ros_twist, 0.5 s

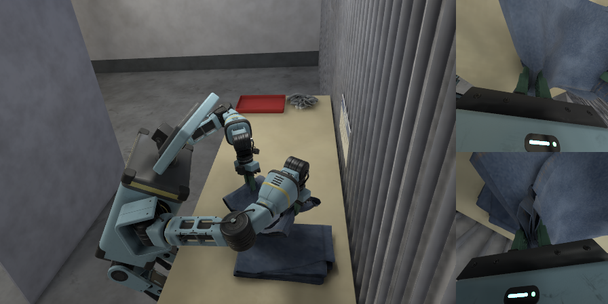R 596 -154 215, -4 5 -100, -64 77 6, 19. L 448 13 216, 10 -23 -97, 62 -75 24, 14. Base. Camera 396 -1110 1127, -2 84 -54, 99 -4 -10

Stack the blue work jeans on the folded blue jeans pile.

right_twist: {linear: {x: 0.045, y: -0.035, z: 0.001}, angular: {x: -0.05, y: -0.04, z: 0.43}}
right_gripper: {position: 0.011}
left_twist: {linear: {x: -0.021, y: -0.110, z: 0.001}, angular: {x: -0.06, y: 0.03, z: 0.43}}
left_gripper: {position: 0.008}
cmd_vel: {linear: {x: 0.000, y: 0.000}, angular: {z: 0.000}}
